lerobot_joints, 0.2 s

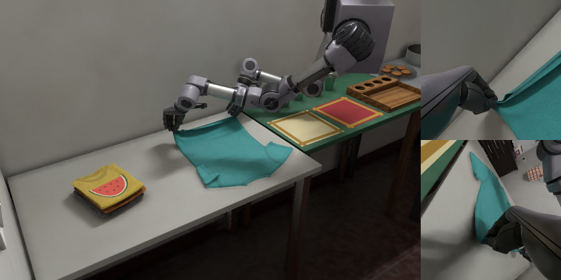R joints 7 -4 99 -144 89 72, 460 -40 866, 47 7 -88, -22 97 -4, 0, tips 13 47 122, 21 52 126, 5 47 125, -11 47 122, -28 49 109. L joints 43 -7 57 21 -68 -56, 696 137 873, 17 7 -98, -59 81 -5, 0, tips 13 -41 125, 21 -51 126, 5 -49 126, -11 -47 122, -28 -49 109. Torso joints 468. Base. Camera 320 1555 1703, 13 -84 -52, -99 -15 -2
{"right_j1.pos": 6.9, "right_j2.pos": -4.0, "right_j3.pos": 99.5, "right_j4.pos": -144.0, "right_j5.pos": 89.0, "right_j6.pos": 72.1, "right_grip.pos": 0, "right_thumb_x.pos": 13.5, "right_thumb_y.pos": 47.2, "right_thumb_z.pos": 122.4, "right_index_x.pos": 20.8, "right_index_y.pos": 51.7, "right_index_z.pos": 126.0, "right_middle_x.pos": 5.0, "right_middle_y.pos": 46.6, "right_middle_z.pos": 124.9, "right_ring_x.pos": -10.7, "right_ring_y.pos": 47.0, "right_ring_z.pos": 122.0, "right_little_x.pos": -28.4, "right_little_y.pos": 48.7, "right_little_z.pos": 108.8, "left_j1.pos": 43.3, "left_j2.pos": -6.6, "left_j3.pos": 57.2, "left_j4.pos": 20.7, "left_j5.pos": -68.3, "left_j6.pos": -56.0, "left_grip.pos": 0, "left_thumb_x.pos": 12.5, "left_thumb_y.pos": -40.7, "left_thumb_z.pos": 124.6, "left_index_x.pos": 20.7, "left_index_y.pos": -50.8, "left_index_z.pos": 125.8, "left_middle_x.pos": 5.0, "left_middle_y.pos": -49.0, "left_middle_z.pos": 126.2, "left_ring_x.pos": -10.7, "left_ring_y.pos": -46.7, "left_ring_z.pos": 121.6, "left_little_x.pos": -28.4, "left_little_y.pos": -48.5, "left_little_z.pos": 109.3, "t1.pos": 467.5, "forward.pos": 0.0, "left.pos": 0.0, "turn_left.pos": 0.0}

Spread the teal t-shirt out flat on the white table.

{"right_j1.pos": 7.1, "right_j2.pos": -4.4, "right_j3.pos": 100.7, "right_j4.pos": -144.9, "right_j5.pos": 90.6, "right_j6.pos": 72.6, "right_grip.pos": 0, "right_thumb_x.pos": 20.3, "right_thumb_y.pos": 79.6, "right_thumb_z.pos": 102.5, "right_index_x.pos": 18.8, "right_index_y.pos": 26.5, "right_index_z.pos": 113.0, "right_middle_x.pos": 5.0, "right_middle_y.pos": 36.4, "right_middle_z.pos": 118.3, "right_ring_x.pos": -10.3, "right_ring_y.pos": 47.0, "right_ring_z.pos": 122.0, "right_little_x.pos": -29.0, "right_little_y.pos": 49.4, "right_little_z.pos": 108.8, "left_j1.pos": 43.3, "left_j2.pos": -6.6, "left_j3.pos": 57.2, "left_j4.pos": 20.7, "left_j5.pos": -68.3, "left_j6.pos": -56.1, "left_grip.pos": 0, "left_thumb_x.pos": 21.1, "left_thumb_y.pos": -81.6, "left_thumb_z.pos": 100.8, "left_index_x.pos": 18.8, "left_index_y.pos": -26.7, "left_index_z.pos": 114.0, "left_middle_x.pos": 5.0, "left_middle_y.pos": -35.6, "left_middle_z.pos": 118.5, "left_ring_x.pos": -11.2, "left_ring_y.pos": -46.6, "left_ring_z.pos": 121.6, "left_little_x.pos": -28.4, "left_little_y.pos": -48.5, "left_little_z.pos": 109.3, "t1.pos": 467.5, "forward.pos": -0.1, "left.pos": 0.0, "turn_left.pos": 0.0}
